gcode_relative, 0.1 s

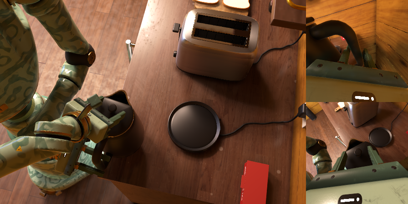R 330 269 282, -26 67 -69, 93 36 0, 63. L 420 174 158, 78 60 -19, 48 -76 -44, 37. Camera 645 218 1045, -33 19 -93, 53 85 -2

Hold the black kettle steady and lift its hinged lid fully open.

T1 G91 G1 X-0.5 Y0.1 Z-0.8
T2 G91 G1 X0.0 Y0.0 Z0.0 A0.0 B0.0 C0.0 S0.1
